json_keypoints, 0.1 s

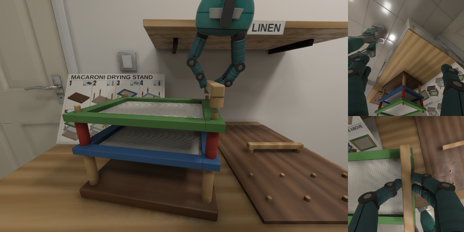R 423 -233 247, 31 -12 -94, -57 -82 -8, 13, tips 0 -14 145, 12 16 146, -12 17 146. L 456 323 255, 2 -24 -97, 99 10 -1, 126, tips 0 76 146, 12 -74 147, -12 -75 146. Base. Head -25 18. Camera 193 -39 261, 86 -40 -30, -42 -91 0
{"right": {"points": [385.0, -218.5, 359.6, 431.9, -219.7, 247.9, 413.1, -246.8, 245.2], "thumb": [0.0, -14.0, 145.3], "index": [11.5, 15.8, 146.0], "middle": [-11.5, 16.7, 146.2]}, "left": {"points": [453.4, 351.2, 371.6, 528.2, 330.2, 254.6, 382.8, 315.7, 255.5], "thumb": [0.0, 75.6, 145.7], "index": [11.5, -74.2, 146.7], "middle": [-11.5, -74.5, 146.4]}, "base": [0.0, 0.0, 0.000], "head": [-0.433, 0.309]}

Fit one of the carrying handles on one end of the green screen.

{"right": {"points": [385.7, -218.2, 357.5, 429.0, -225.0, 245.4, 417.5, -241.3, 243.7], "thumb": [0.0, -1.4, 140.4], "index": [11.5, 4.5, 142.0], "middle": [-11.5, 5.2, 142.2]}, "left": {"points": [453.4, 351.2, 371.8, 528.1, 330.2, 254.7, 383.0, 315.6, 255.6], "thumb": [0.0, 75.9, 145.0], "index": [11.5, -74.2, 146.8], "middle": [-11.5, -74.5, 146.5]}, "head": [-0.431, 0.310]}
